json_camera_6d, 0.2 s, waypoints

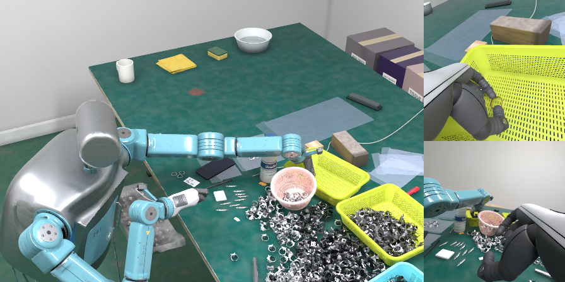R -56 188 1740, 25 20 95, 91 -39 -16, 21, tips 17 22 107, 17 72 108, 6 43 74. L 378 131 2047, 40 84 36, -12 44 -89, 8, tips 18 -30 107, 18 -62 108, 6 -45 64. Camera 1311, -1 -82 -57
{"right": {"position": [-0.056, 0.188, 1.740], "rotation": [-0.343, -0.898, 0.276, 0.906, -0.394, -0.157], "gripper": 0.021, "thumb": [0.017, 0.022, 0.107], "index": [0.017, 0.072, 0.108], "middle": [0.006, 0.043, 0.074]}, "left": {"position": [0.378, 0.131, 2.047], "rotation": [0.909, -0.314, -0.275, -0.118, 0.438, -0.891], "gripper": 0.008, "thumb": [0.018, -0.030, 0.107], "index": [0.018, -0.062, 0.108], "middle": [0.006, -0.045, 0.064]}}

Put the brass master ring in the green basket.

{"right": {"position": [-0.056, 0.188, 1.739], "rotation": [-0.343, -0.898, 0.276, 0.905, -0.394, -0.157], "gripper": 0.021, "thumb": [0.017, 0.022, 0.107], "index": [0.016, 0.072, 0.107], "middle": [0.006, 0.043, 0.074]}, "left": {"position": [0.380, 0.145, 2.062], "rotation": [0.906, -0.318, -0.278, -0.117, 0.444, -0.888], "gripper": 0.000, "thumb": [0.017, -0.031, 0.106], "index": [0.019, -0.057, 0.107], "middle": [0.006, -0.044, 0.065]}}
